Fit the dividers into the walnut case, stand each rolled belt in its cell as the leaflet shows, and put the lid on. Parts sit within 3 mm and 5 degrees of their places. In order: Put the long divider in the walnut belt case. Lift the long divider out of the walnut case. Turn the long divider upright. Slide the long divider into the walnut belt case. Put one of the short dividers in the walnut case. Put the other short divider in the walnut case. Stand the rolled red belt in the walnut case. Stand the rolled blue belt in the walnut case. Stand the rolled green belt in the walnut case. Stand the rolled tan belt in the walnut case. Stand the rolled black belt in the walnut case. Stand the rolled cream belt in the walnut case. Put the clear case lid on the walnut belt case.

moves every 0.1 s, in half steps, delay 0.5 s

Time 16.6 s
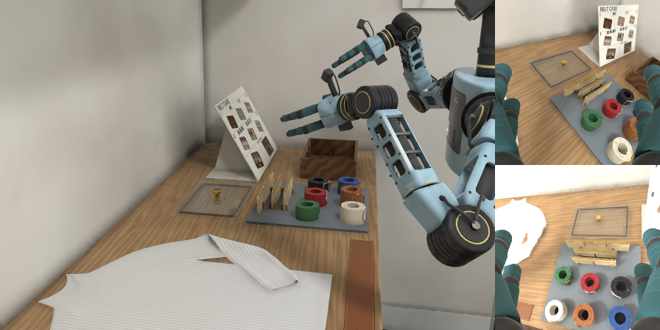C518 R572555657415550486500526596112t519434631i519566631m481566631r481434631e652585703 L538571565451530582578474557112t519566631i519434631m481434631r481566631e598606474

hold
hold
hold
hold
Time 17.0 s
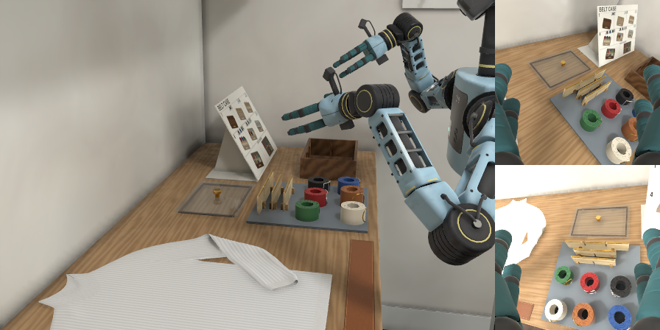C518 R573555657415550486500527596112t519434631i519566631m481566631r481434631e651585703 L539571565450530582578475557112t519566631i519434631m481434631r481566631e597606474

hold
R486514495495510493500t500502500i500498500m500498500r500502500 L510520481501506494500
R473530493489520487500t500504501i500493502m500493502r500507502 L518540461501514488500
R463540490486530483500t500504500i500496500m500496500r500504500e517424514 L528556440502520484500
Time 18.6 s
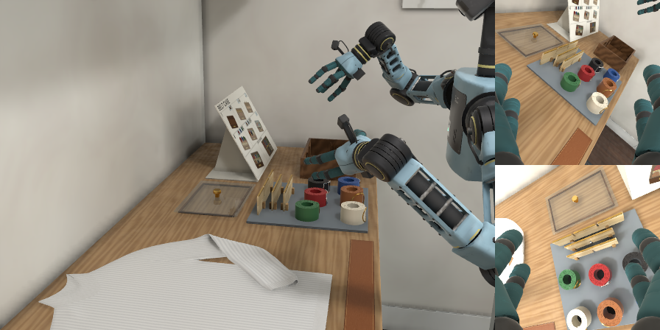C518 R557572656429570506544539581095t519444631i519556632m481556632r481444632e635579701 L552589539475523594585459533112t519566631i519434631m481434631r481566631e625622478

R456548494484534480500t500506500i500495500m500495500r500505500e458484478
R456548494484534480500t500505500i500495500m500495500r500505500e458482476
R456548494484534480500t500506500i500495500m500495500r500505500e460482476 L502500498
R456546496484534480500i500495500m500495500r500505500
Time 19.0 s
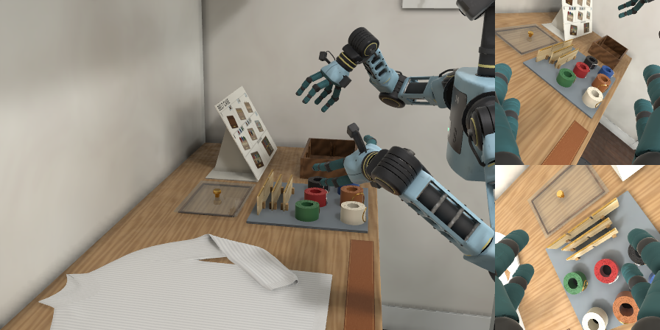C518 R549580654439578512563539567085t519451631i519551631m481551631r481449631e624580697 L555590534477520595586459530112t519566631i519434631m481434631r481566631e630623480

R456546496484534480500t500505500i500495500m500495500r500505500
R456546494484534480500t500504500i500495500m500495500r500505500 L502498500
R454548494484532480500t500505500i500495500m500495500r500505500
R454548494484532480500t500504500i500495500m500495500r500505500
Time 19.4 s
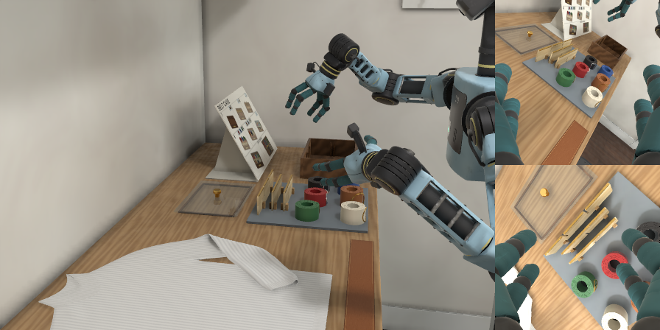C518 R542589653452586515579535550073t519457631i519546631m481546631r481454631e617578693 L555590534477520595586459529112t519566631i519434631m481434631r481566631e630623480

R454548494484532480500t500505500i500495500m500495500r500505500
R456548494484534480500t500504500i500495500m500495500r500505500
R456550496484534482500t500505500i500495500m500495500r500505500
R458550496486532483500t500504500i500495500m500495500r500505500
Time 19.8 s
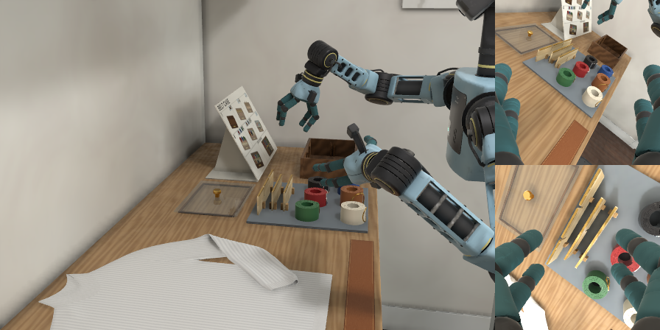C518 R534597652466593515591529530062t519462631i519541631m481541631r481459631e610577688 L555590534477520595586459529112t519566631i519434631m481434631r481566631e630624480

R462552496485530485500t500505500i500495500m500495500r500505500
R466552497487526485500t500505500i500495500m500495500r500505500
R470554497489524487500t500505500i500495500m500495500r500505500
R474556498491520489500t500504500i500495500m500495500r500505500
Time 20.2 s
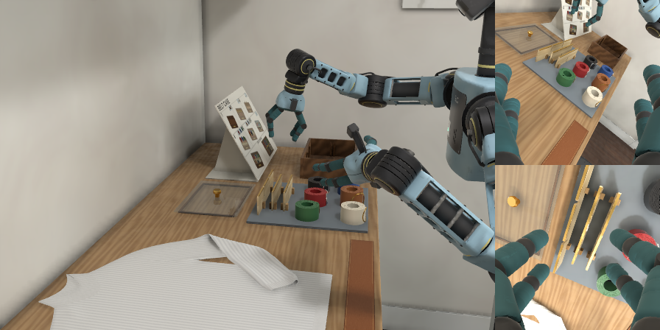C518 R528604652478597512597520513053t519467631i519536631m481536631r481464631e602578680 L555590534477520595586459529112t519566631i519434631m481434631r481566631e630624480

R478558498491518491500t500505500i500495500m500495500r500505500
R482558498493514493500t500504500i500495500m500495500r500505500
R486560499494512495500t500505500i500495500m500495500r500505500
R490562499496508496500t500504500i500495500m500495500r500505500
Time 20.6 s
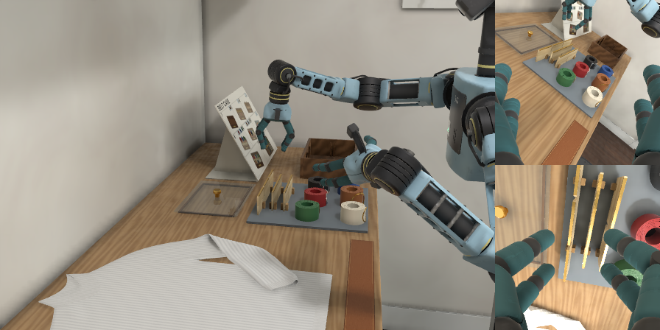C518 R520614651492599506599509493041t519473631i519530631m481530631r481470631e596578672 L555590534477520595586459529112t519566631i519434631m481434631r481566631e630624480

R494564499496506498500t500505500i500495500m500495500r500505500
R498562500t500504500i500495500m500495500r500505500
R500558500i500495500m500495500r500505500
R502540500500502502500i500497499m500497499r500503499
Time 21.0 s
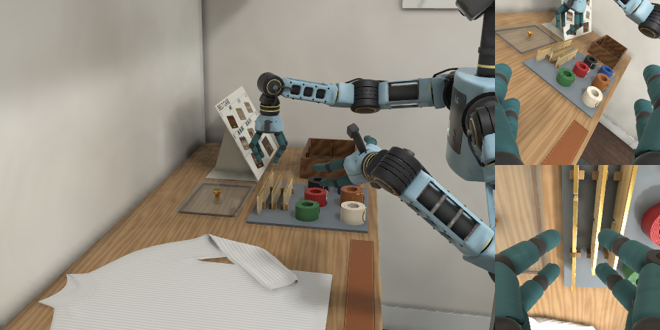C518 R517623650498600502599502483030t519478631i519525631m481525631r481475631e593579664 L555590534477520595586459529112t519566631i519434631m481434631r481566631e630624480

Rt500506498i500491497m500491497r500509497
Rt500502499i500497499m500497499r500503499
Rt500504499i500493498m500493498r500507498
R502500502500500500500t500497501i500503501m500503501r500497501
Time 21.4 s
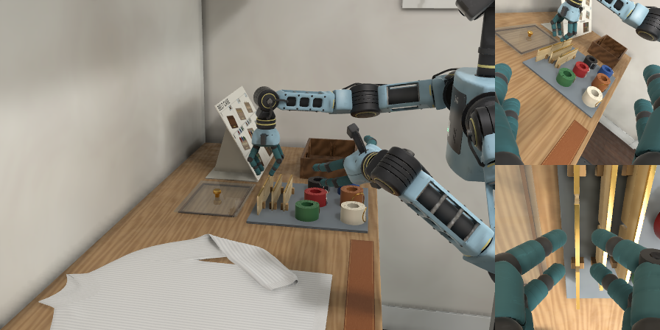C518 R515634650500600500598500480020t519484631i519519631m481519631r481481631e591581660 L555590534477520595586459529112t519566631i519434631m481434631r481566631e630624480

Ri500502502m500502502r500498502
Ri500503502m500503502r500497502
R504498500
hold
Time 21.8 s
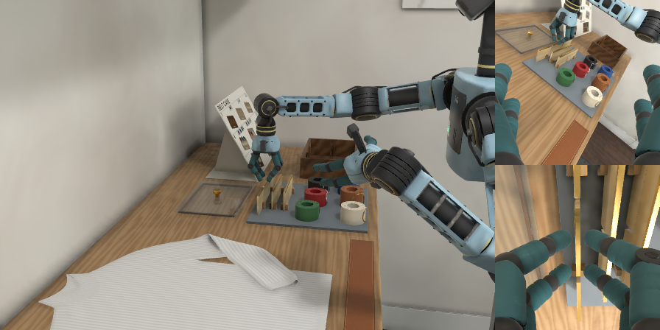C518 R515638650500600500598500479010t519487630i519514630m481514630r481486630e592583659 L555590534477520595587459529112t519566631i519434631m481434631r481566631e630624480

hold
hold
hold
hold
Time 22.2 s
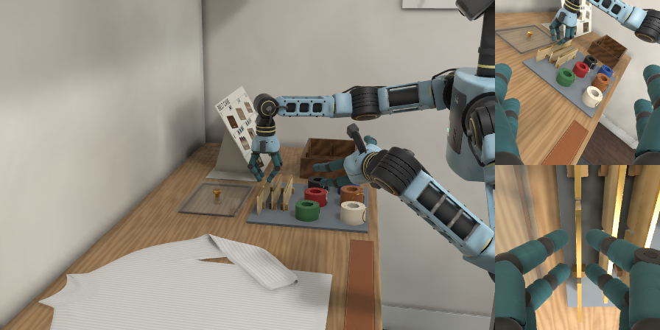C518 R515638650500600500598500479014t519485631i519515631m481515631r481485631e591583659 L555590534477520595586459529112t519566631i519434631m481434631r481566631e630624480

R506498503 L504498502
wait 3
R504498500
hold
hold
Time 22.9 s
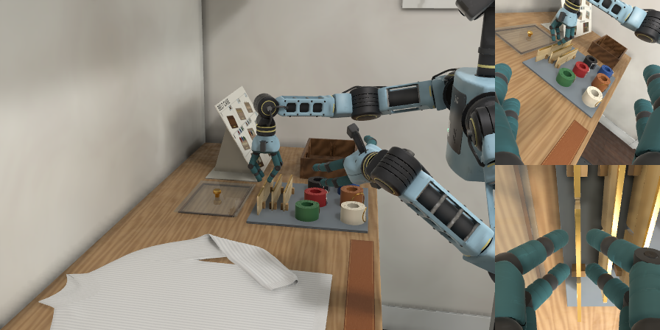C518 R515638650500600500598500479015t519485631i519515631m481515631r481484631e592583659 L555590534477520595587459529112t519566631i519434631m481434631r481566631e630624480

R504510500
R504522500
R502530500
R502530500
R502520500
hold
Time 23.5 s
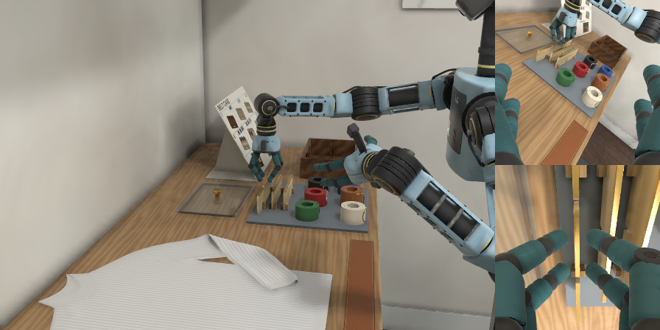C518 R515638650500600500598500479015t519485631i519515631m481515631r481484631e592583660 L555590534477520595586459529112t519566631i519434631m481434631r481566631e630624480

R504502500
R504500500t500504501i500495500m500495500r500505500
hold
Rt500505500i500495500m500495500r500506500
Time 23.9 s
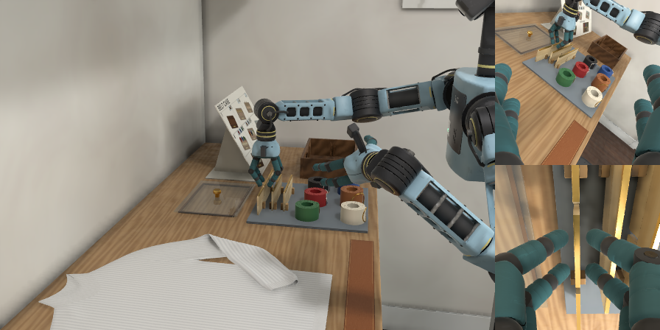C518 R515642650500600500598500479015t519485631i519515631m481515631r481485631e592585659 L555590534477520595586459529112t519566631i519434631m481434631r481566631e630624480

Rt500506500i500494500m500494500r500506500
Rt500506500i500495500m500495500r500506500
Rt500506500i500494500m500494500r500506500
Rt500505497i500492496m500492496r500508496
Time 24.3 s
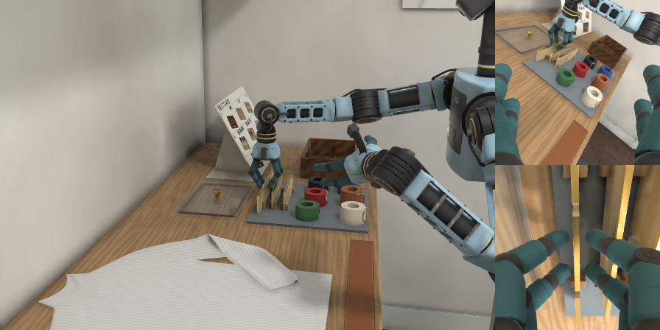C518 R515643650500600500598500479011t519486631i519514631m481514631r481486631e592585658 L555590534477520595587459529112t519566631i519434631m481434631r481566631e630624480

Rt500512493i500480489m500479489r500519489
Rt500519487i500470479m500469479r500529480
Rt500521487i500469478m500469478r500531478
R504496500t500520488i500470479r500530479
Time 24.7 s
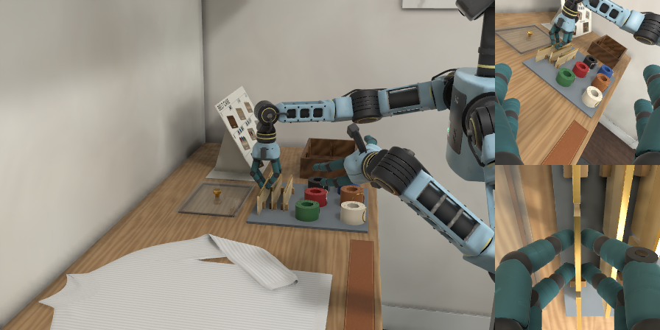C518 R515643650500600500598500479002t519491632i519509632m481510632r481491632e592585658 L555590534477520595587459529112t519566631i519434631m481434631r481566631e630624480

R504484500i500470480
R502470500
R502448500
R504430502
R504424502
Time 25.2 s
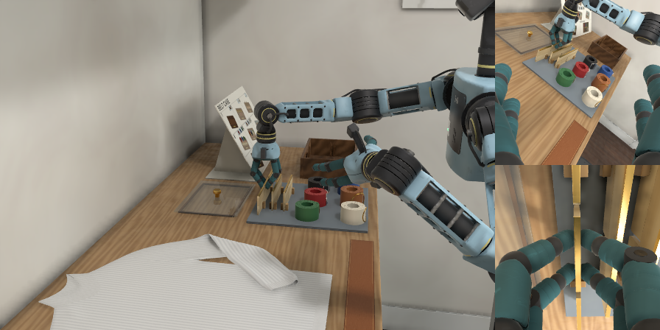C518 R515643650500600500598500479000t519493630i519507631m481508631r481493631e592585658 L555590534477520595586459529112t519566631i519434631m481434631r481566631e630624480

R504430502
R504452500
hold
hold
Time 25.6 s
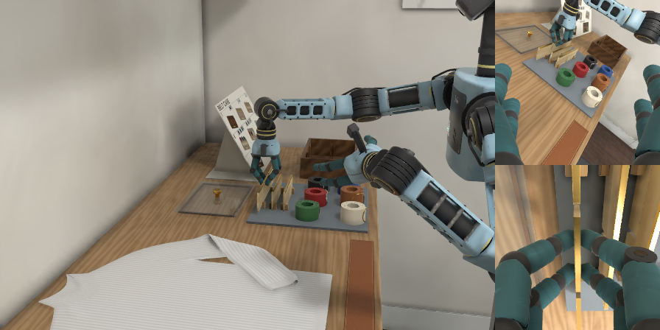C518 R515639650500600500598500479000t519493630i519507631m481508631r481493631e592584659 L555590534477520595586459529112t519566631i519434631m481434631r481566631e630624480

hold
hold
R516476518
R531454537
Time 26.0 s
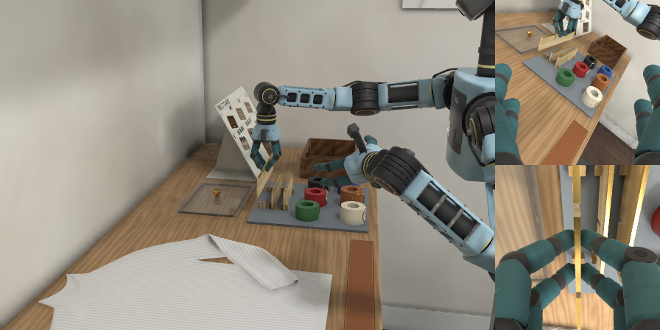C518 R515628650500600500598501479000t519493630i519507631m481508631r481493631e591579661 L555590534477520595587459529112t519566631i519434631m481434631r481566631e630624480

R552446567
R572452591
R586466611498500498500e569516597
R593478619 L504498502
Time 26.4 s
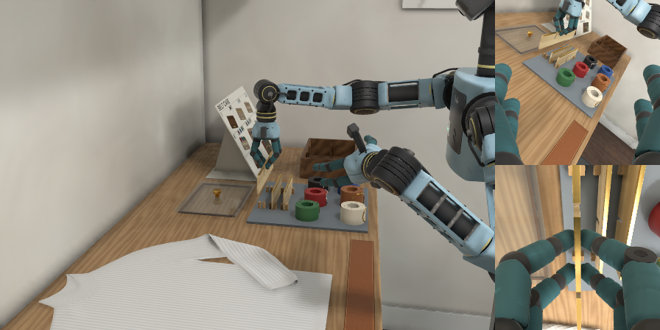C518 R515627650500600500598500479000t519493630i519507631m481508631r481493631e591579661 L555590534477520595586459529112t519566631i519434631m481434631r481566631e630624480

R597486626
R598492628
R600494628
R602496630
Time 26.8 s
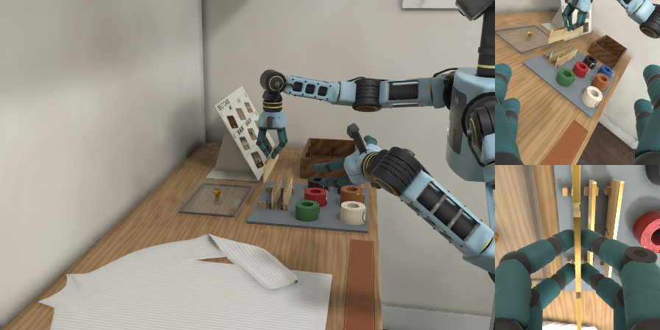C518 R521620658499600500598501479000t519493630i519507631m481508631r481493631e596579671 L555590534477520595587459529112t519566631i519434631m481434631r481566631e630624480

R602498630t500519489
R600500628
R597500624
R593500619
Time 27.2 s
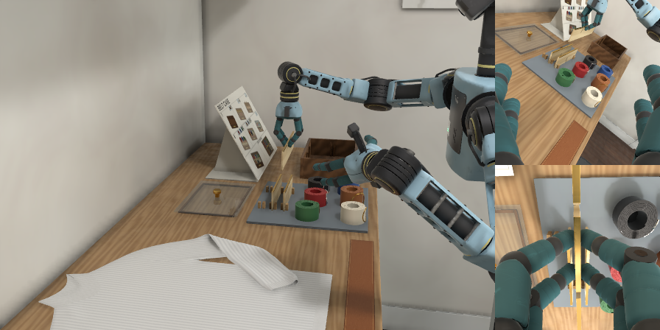C518 R536617678499600500598501479000t519493630i519507631m481508631r481493631e610581687 L555590534477520595587459529112t519566631i519434631m481434631r481566631e630624480

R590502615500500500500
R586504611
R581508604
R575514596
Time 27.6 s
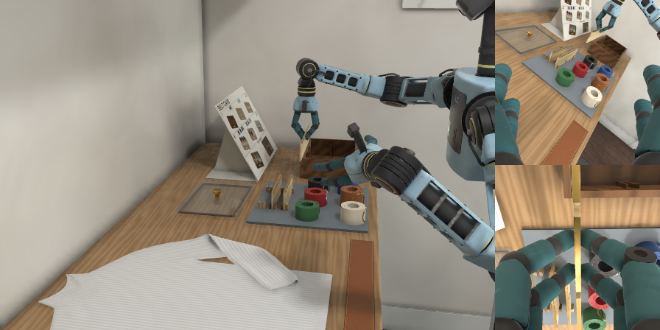C518 R552617700500600499598500479000t519493630i519507631m481508631r481493631e626580698 L556590534477520595587459529112t519566631i519434631m481434631r481566631e630624480

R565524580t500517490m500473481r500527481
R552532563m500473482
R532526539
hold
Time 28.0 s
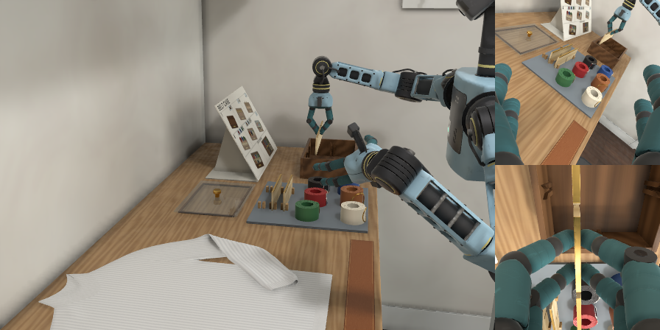C518 R566618719500600499598500479000t519493630i519507631m481508631r481493631e640578703 L556590534477520595587459529112t519566631i519434631m481434631r481566631e630624480

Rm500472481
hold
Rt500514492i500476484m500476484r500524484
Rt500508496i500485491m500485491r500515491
